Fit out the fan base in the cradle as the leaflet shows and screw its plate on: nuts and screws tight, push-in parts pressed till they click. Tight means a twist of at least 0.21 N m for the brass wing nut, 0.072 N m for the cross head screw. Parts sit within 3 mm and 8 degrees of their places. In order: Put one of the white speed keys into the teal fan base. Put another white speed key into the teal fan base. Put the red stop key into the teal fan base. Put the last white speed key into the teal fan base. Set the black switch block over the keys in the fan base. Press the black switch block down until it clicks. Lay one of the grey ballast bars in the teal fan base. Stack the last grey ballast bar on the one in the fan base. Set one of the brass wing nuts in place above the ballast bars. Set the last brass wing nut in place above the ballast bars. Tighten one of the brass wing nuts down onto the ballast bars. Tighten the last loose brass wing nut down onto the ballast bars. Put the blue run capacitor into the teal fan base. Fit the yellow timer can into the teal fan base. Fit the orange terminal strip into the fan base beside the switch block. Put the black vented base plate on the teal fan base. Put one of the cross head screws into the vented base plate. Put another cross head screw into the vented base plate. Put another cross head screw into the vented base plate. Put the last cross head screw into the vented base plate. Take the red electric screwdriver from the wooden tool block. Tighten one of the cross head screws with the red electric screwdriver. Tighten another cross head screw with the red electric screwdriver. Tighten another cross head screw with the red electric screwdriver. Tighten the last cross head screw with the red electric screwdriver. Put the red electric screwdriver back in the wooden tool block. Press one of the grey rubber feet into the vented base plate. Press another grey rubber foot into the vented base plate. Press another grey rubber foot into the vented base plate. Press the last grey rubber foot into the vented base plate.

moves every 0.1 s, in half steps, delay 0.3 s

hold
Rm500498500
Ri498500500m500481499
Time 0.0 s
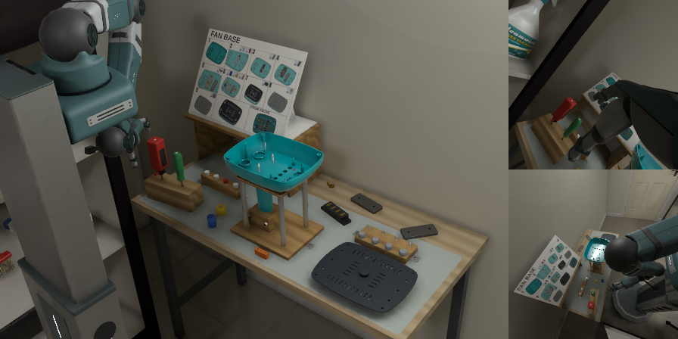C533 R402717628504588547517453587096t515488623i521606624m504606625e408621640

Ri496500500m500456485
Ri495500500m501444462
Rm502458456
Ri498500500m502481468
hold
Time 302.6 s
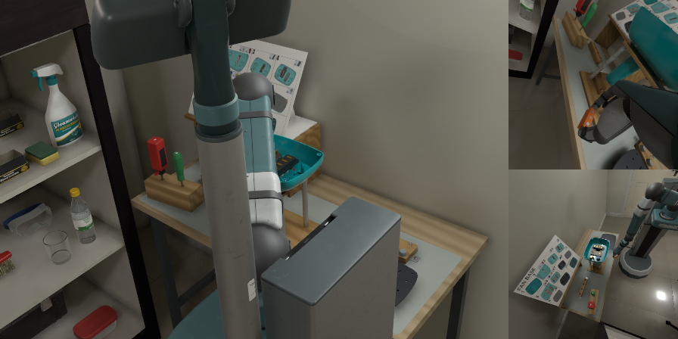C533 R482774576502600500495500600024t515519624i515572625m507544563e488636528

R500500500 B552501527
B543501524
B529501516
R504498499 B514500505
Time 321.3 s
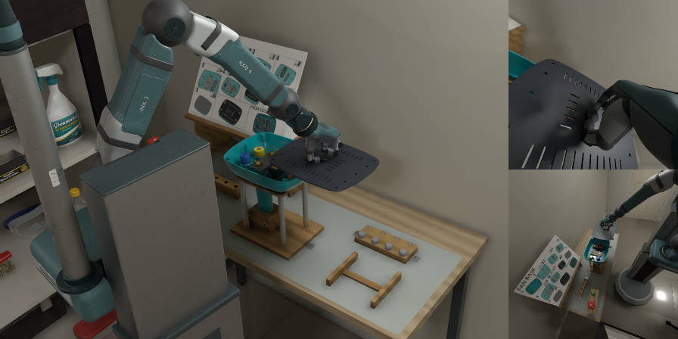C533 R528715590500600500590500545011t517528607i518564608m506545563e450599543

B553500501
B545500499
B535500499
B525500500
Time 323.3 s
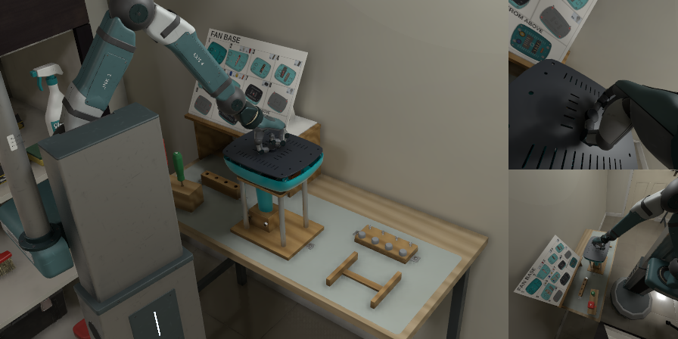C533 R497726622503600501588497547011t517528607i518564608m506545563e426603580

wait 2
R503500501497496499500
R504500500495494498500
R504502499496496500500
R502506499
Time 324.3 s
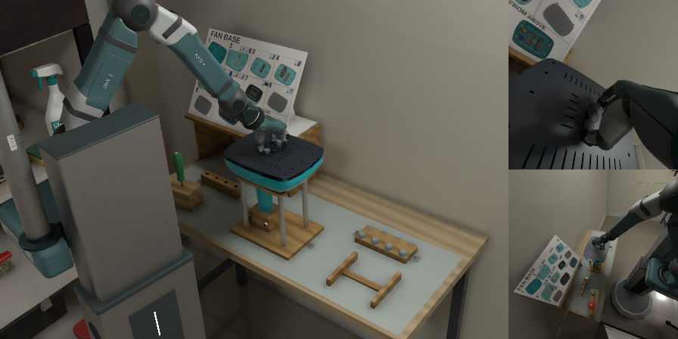C533 R498727622503600499587498550011t517528607i518564608m506545563e427604581

R500508500
R500506500
R500504500
hold
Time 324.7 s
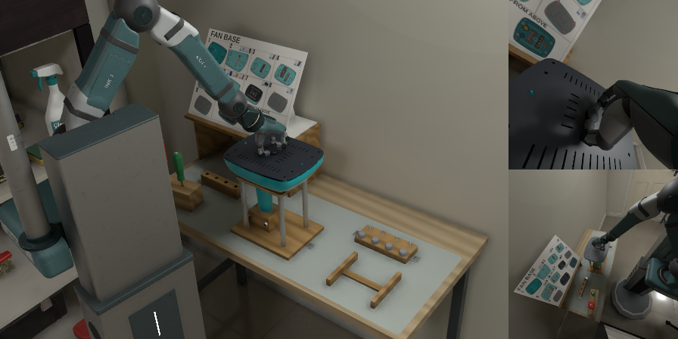C533 R498729622503600499587498550011t517528607i518564608m506545563e428605581

hold
R500502500500500500500t499506497i501493497
R500500500t500501500i500499500
Rt500498500i500502500
Rt500495500i500504500
R500494500t499491500i499510499m500499503
R500486500t499491501m500500506
R500464500t499496499i499505499m500500506
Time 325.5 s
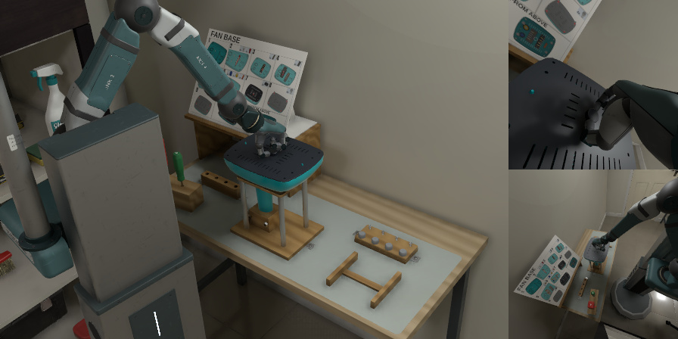C533 R498729622503600499587498550012t517528607i517565609m506545563e428605581

R500450500t500500499m500500506
R500462500m500500505
Rm500499505
Rm500500503
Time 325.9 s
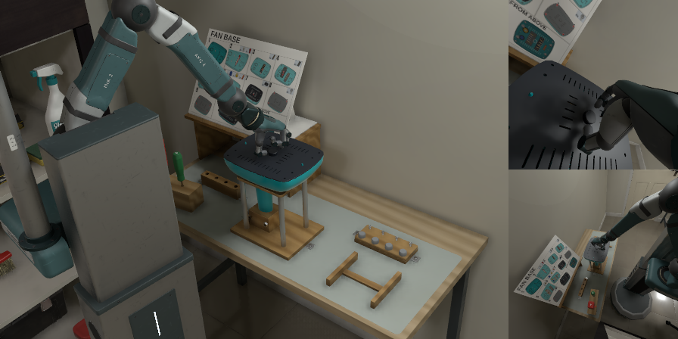C533 R498724622503600499587498550026t516519607i516574607m506544569e424602579

hold
R500496500t501505500i501494500
R499476498t501506500i500499500
R502460495500502500500t500506499i501494499m500500498
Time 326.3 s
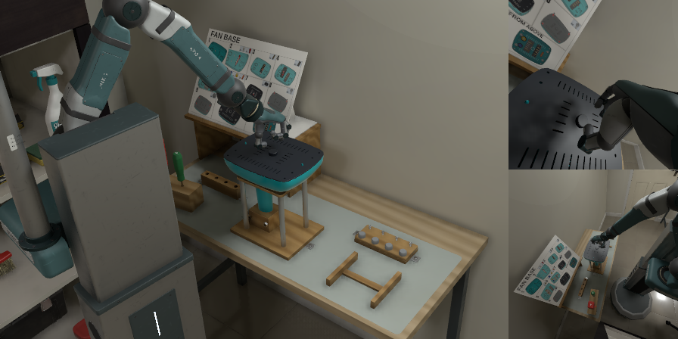C533 R498721622503600499587498550024t516520606i516574607m506543574e423601579

R506468487501506504500t500502500i500495500m500500501
R512486480502510506500t500501500i500496500m500500501
R511498485501508504500t500501501i500496501m500500501
R504500494501504502500t500502500
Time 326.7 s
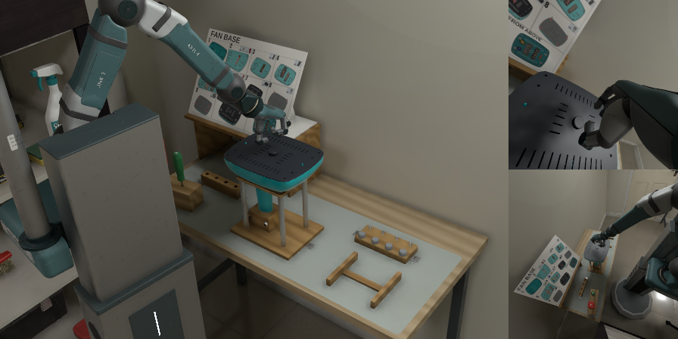C533 R498716622503600499587498549017t517525606i517571607m506544574e420599577

Rt500503500
Rt501503499i501496499
Rt501502500i500499500
Rt501503499i501496498m500500499 B494500500
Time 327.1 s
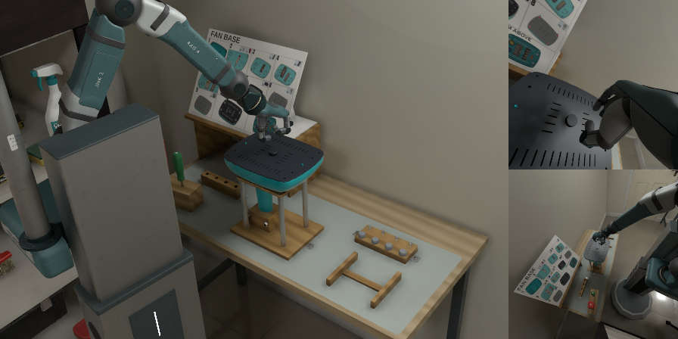C533 R500715619500600500590499545013t517527606i517565608m506544574e420599576

Rt500500501i500501500m500500501 B484500500
Rm500500501 B472500500
Rm500500501 B461500500
B451500500
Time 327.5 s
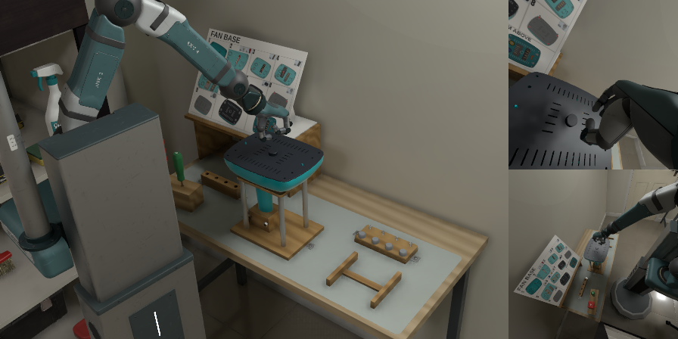C533 R500714619501600500590499544008t518530606i518563607m506544574e421599575

B444500500
B438500500
B434500499
B433500499
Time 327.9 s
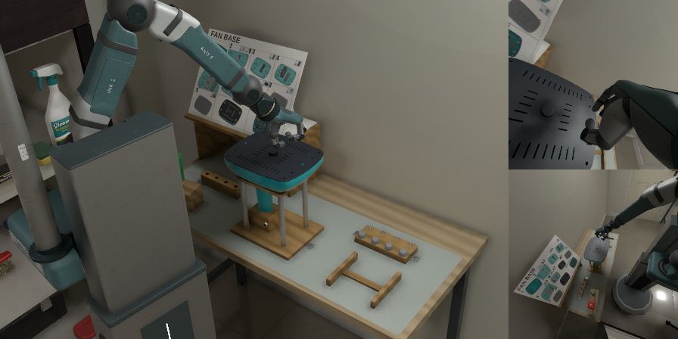C533 R512714604501600500590499544009t518530607i518564607m506543575e435599559

B434500499
B437500500
B442500500
B449500499
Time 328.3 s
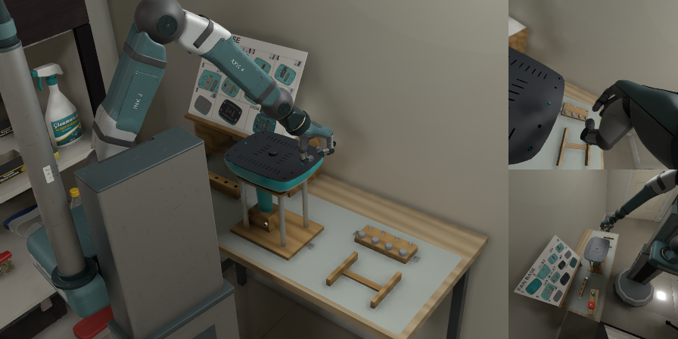C533 R528714586501600500590499544009t517530607i518564607m506543575e449599542

B458500499
B469500500
B480500500
hold
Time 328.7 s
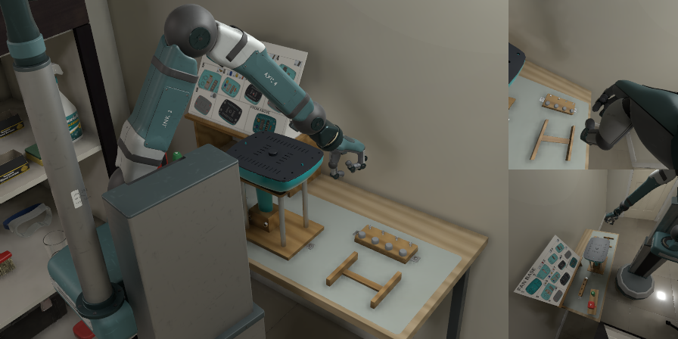C533 R545714566500600500590500544009t517530607i518564607m506543575e465599524

hold
hold
hold
hold
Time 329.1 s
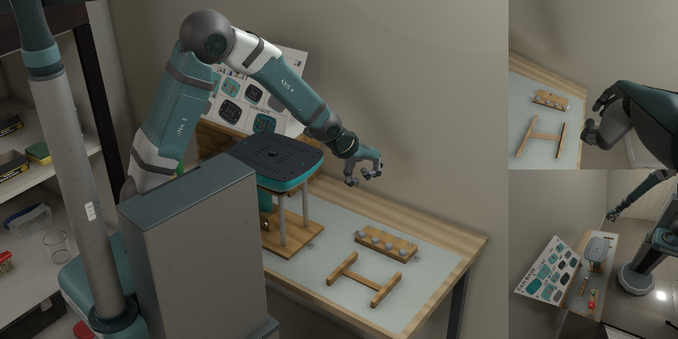C533 R551714559500600500590500544009t517530607i518564607m506543575e471599516

hold
hold
hold
hold
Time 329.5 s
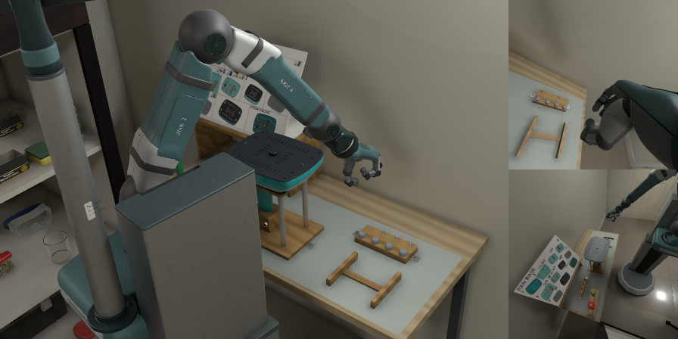C533 R551714559501600500590499544009t517530607i518564607m506543575e471599516

R505502517497492497500
R511510539492482497500
R515538554489474494500
R518568562488470492500
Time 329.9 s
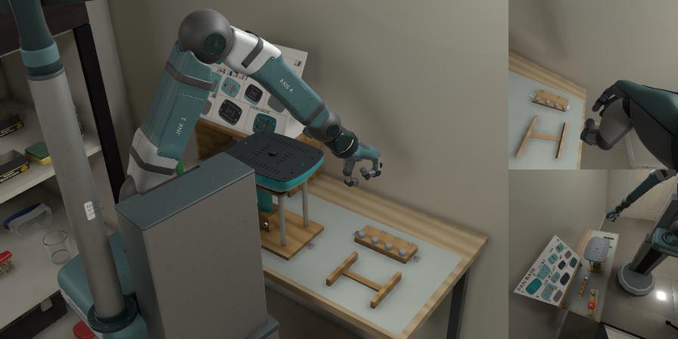C533 R551714560501600500590499544009t517530607i518564607m506543575e471599516

R517584566488470492500
R517586566488470492500
R517586564488470492500
R515588565488470492500
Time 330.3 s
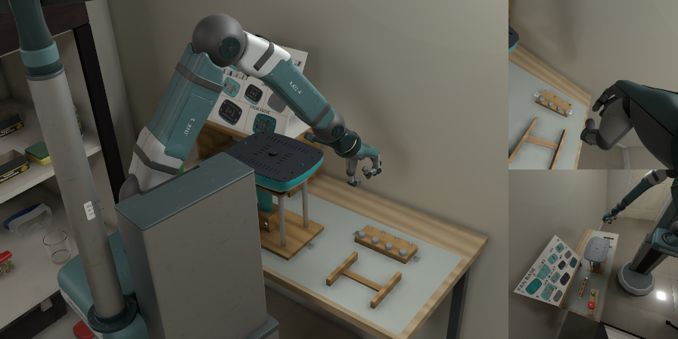C533 R554724571506600492579500561009t517530607i518564607m506543575e481608526

R515588565489472489500
R515588565489472489500
R515586565489472489500
R515588565489472489500
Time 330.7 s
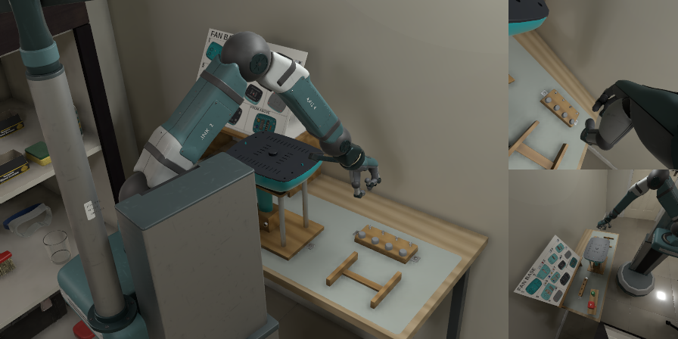C533 R558740582513598486566502575009t517530607i518564607m506543575e489619535

R515588565489472489500
R517588564489472489500
R516588563491474488500
R513588560491476488500
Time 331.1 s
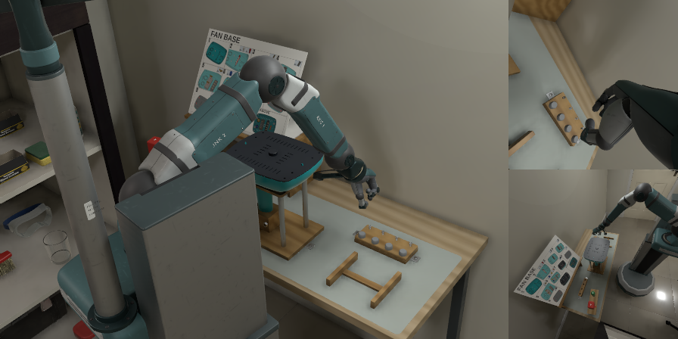C533 R562759596523595481550505587009t517530607i518564607m506543575e496637546

R510582548494480490500
R508570536495486493500
R504542520499492496500
hold
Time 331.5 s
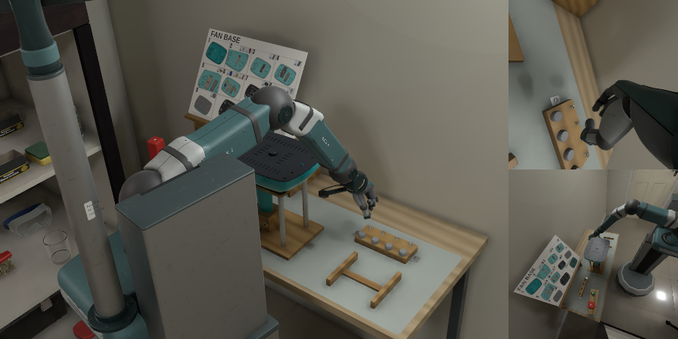C533 R566777608534592479533510594009t517530607i518564607m506543575e498659553

hold
hold
hold
hold
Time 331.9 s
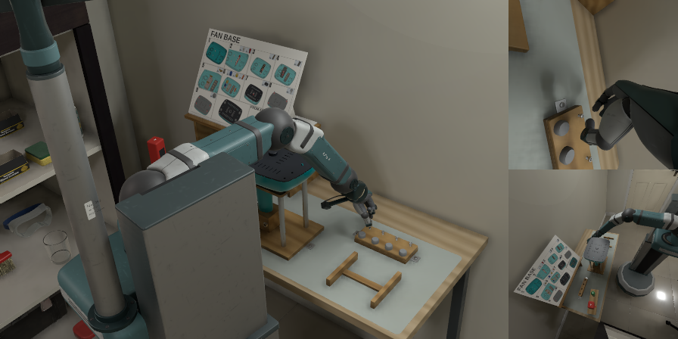C533 R568787613538590479526511596009t517530607i518564607m506543575e498670556

hold
R497510499
R497520499
R497522499
R497516499
R497510499
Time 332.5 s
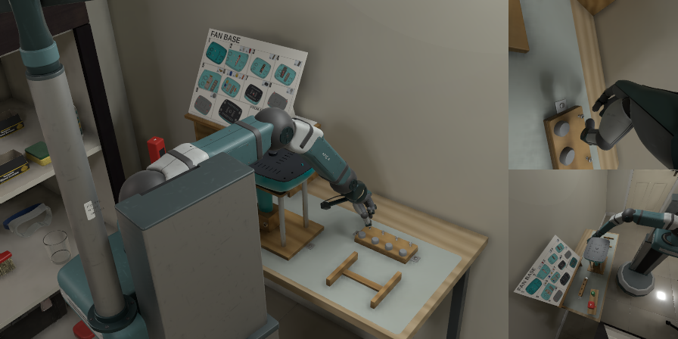C533 R567788613538590480526510596009t517530607i518564607m506543575e498671556

R499508498
R500506500
R500502500
hold
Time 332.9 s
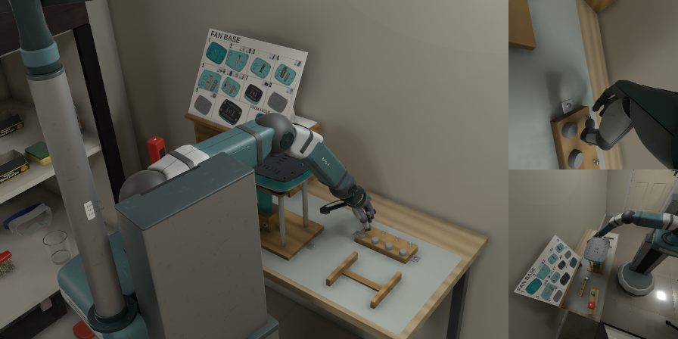C533 R567791613538590480526510596009t517530607i518564607m506543575e498674556

hold
Rt500505499i500495500
hold
hold
Ri500495500
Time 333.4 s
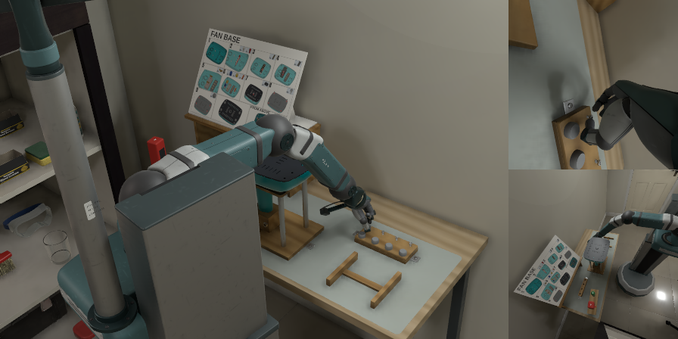C533 R567792613538590480526510596009t517530607i518564607m506543575e498675556

Rt500501500
Rt500497500i501495500
Ri501495500
Ri501495500
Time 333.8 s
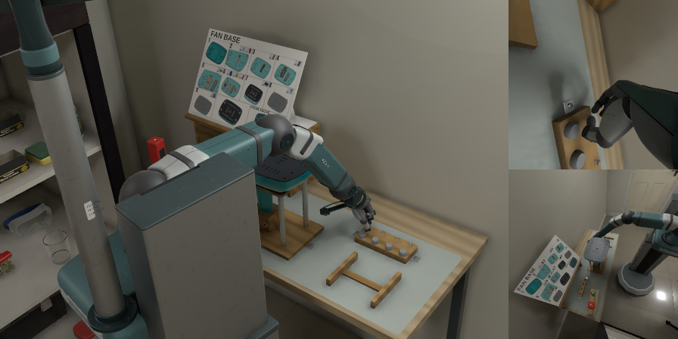C533 R567792613538590480526510596002t518534606i518559608m506543575e498675556

Rt500502500i500499499m500500499
Rt500505499i500498498m500500497
Rt500504500i500499500m500501500
Rt500500501i500501501m500500501
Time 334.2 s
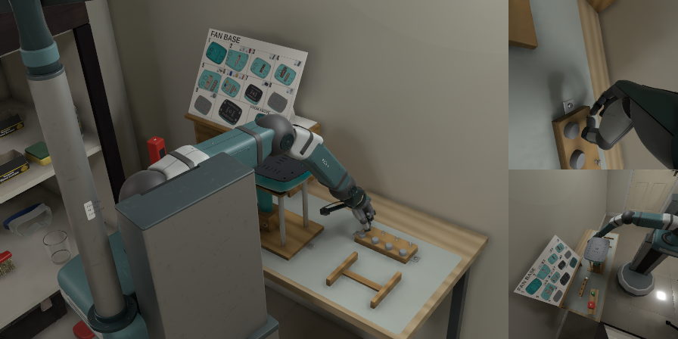C533 R567792613538590480526510596001t517532606i519553608m506543575e498675556

Rt500501499i500499499m500500501
Rt501504498i501496498m500500497
Rt501506497i501495497m500500497
Ri501495498m500500497
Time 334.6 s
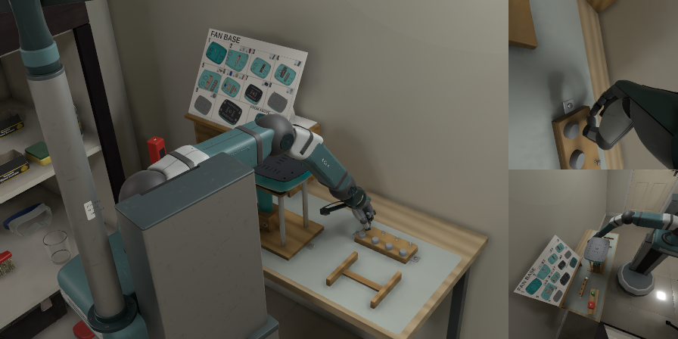C533 R567792613538590480526510596000t517535606i519552608m506544574e498675556

Rt500506498i500495498m500500497
Rm500500497
Rt500506498i501495498m500500497
Ri501494497m500500497
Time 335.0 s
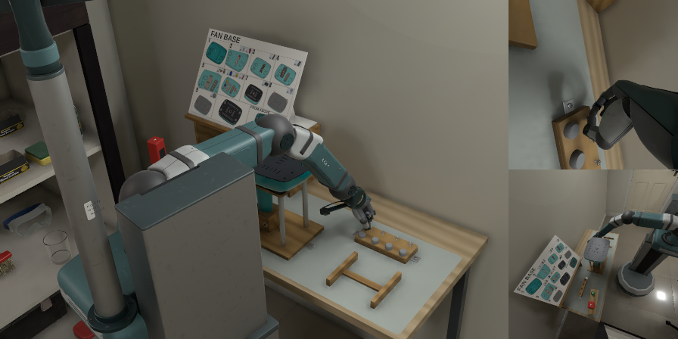C533 R567792613538590480526510596000t518537605i520551607m506544571e498675556

Rt500507497m500500497
R500500500
R500496500m500500497
R500490500
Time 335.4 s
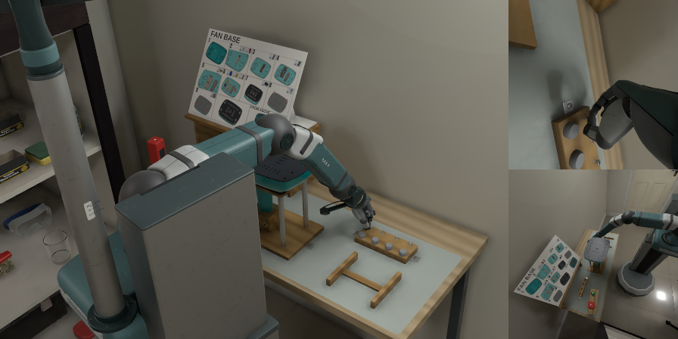C533 R567792613538590480526510596000t518537606i520550607m506544567e498674556

R500482500t501506497m500501498
R500480500
R500478500m500501499
R504470500
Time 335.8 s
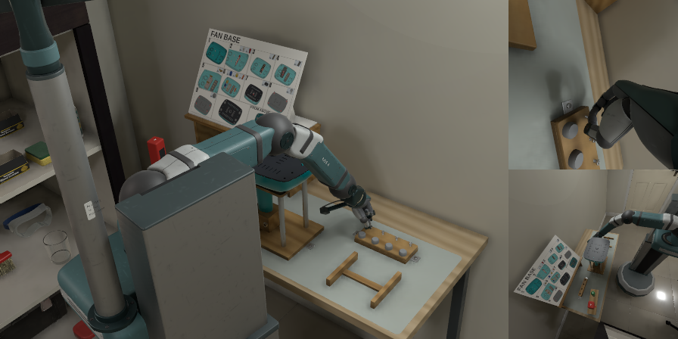C533 R567791613538590480526510596000t517538606i520549607m507544564e498673556

R513456501498500501500
R520436501
R525414503499502503500t500502500i500500499m500500499
R526400505499502503500t500501500i500501500m500500501
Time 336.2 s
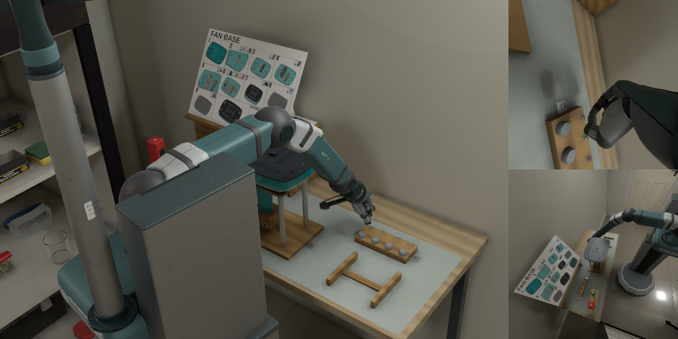C533 R567786613538590480526510596000t517538606i520549607m507545563e498669556

R524396508499502503500m500499503
R513396512499500503500m500499504
R497396520498498501500m500499504
R475402529498494501500
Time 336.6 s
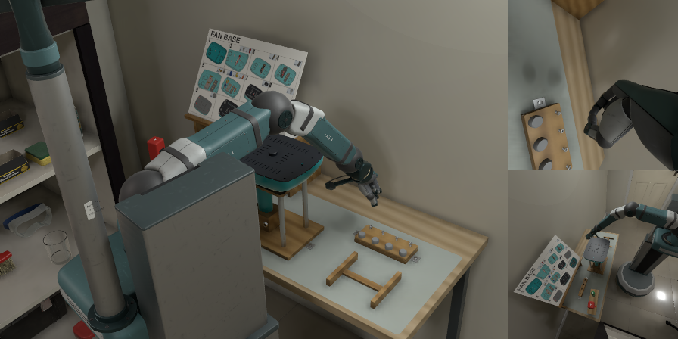C533 R572769614537590478527512595000t517539606i519550607m507545562e498658554

R454414537500490500500
R437426542502488499500m500500501
R425436544502486499500i500498499
R419442545500486500500
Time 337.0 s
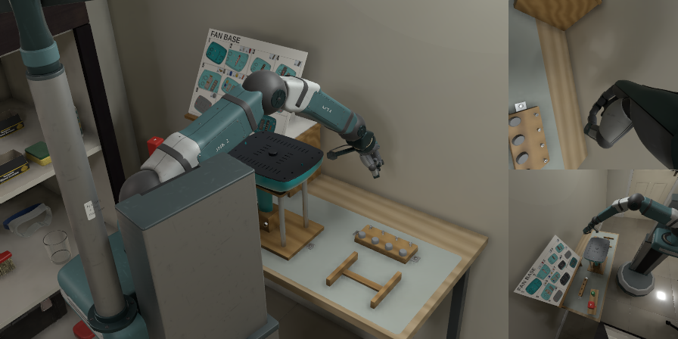C533 R571747618537590478525513596000t517538606i519551607m507544567e494644552

R415448546500486500500
R412452545502484499500
R408456545502484499500
R405460544500484500500
